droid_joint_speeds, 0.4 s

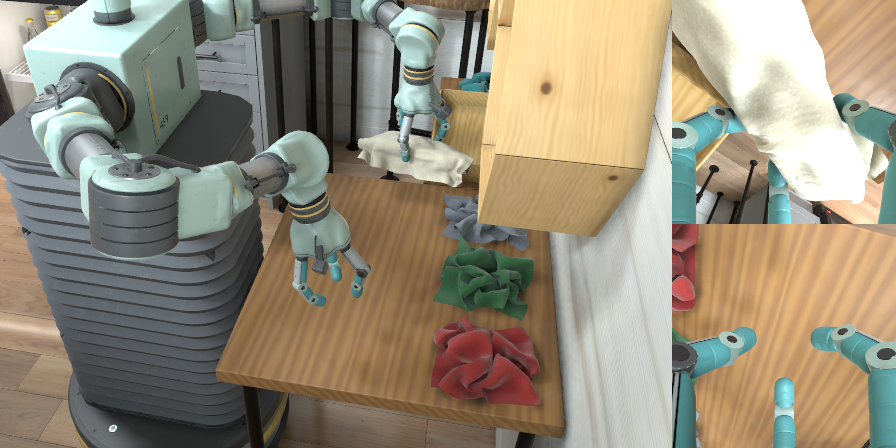R joints 109 51 -117 125 -126 82 67, 462 -239 110, 25 0 -97, -93 26 -25, 50, tips 0 -33 146, 29 16 146, -28 17 147. L joints 90 40 -89 95 -127 108 -88, 539 219 115, 5 0 -100, -32 -95 -1, 64, tips 0 49 147, 27 -22 146, -27 -22 145. Torso joints 264. Base. Camera 618 -999 846, -16 77 -62, 98 20 0

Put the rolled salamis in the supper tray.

[0.00, 0.00, 0.00, 0.00, 0.00, 0.00, 0.00, 0.65, 0.000, 0.000, 0.000, 0.000, 0.000, 0.000, 0.000, 0.000, 0.000, -0.03, 0.11, 0.05, -0.16, -0.09, -0.02, 0.37, 0.66, 0.000, 0.000, 0.000, 0.000, 0.000, 0.000, 0.000, 0.000, 0.000, 0.000, 0.000, 0.000, 0.000]
